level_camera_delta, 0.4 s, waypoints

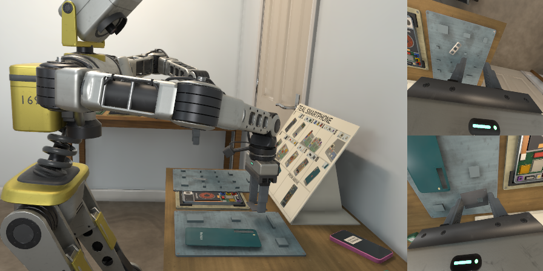R 159 371 888, -1 100 -1, -19 0 98, 56. L -12 296 1244, 0 100 0, -10 0 100, 40. Base. Camera 423, 1 22 98, 100 -5 0

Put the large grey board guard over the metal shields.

R457504580501507499498 L500500500 B500500500
